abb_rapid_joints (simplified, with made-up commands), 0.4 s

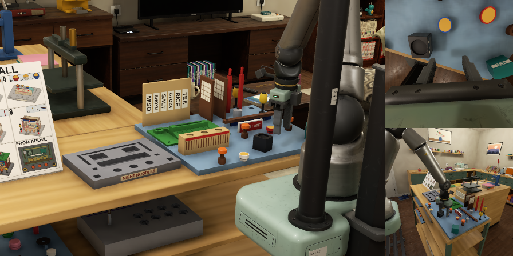R joints 37 24 15 124 -11 33 -39, 416 -164 77, 0 0 -100, 43 -90 0, 52. Torso joints 579. Base. Camera -898 950 701, 80 -49 -35, -51 -86 4
MoveAbsJ [36.7,23.9,15.2,124.4,-11.2,32.7,-38.6], v10, fine, tool0;
g_MoveTo 51.7;
Set_torso [578.7];
Set_base [0.0,0.0,0.0];

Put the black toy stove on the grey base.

MoveAbsJ [35.8,21.6,15.7,124.7,-10.1,34.6,-37.0], v50, fine, tool0;
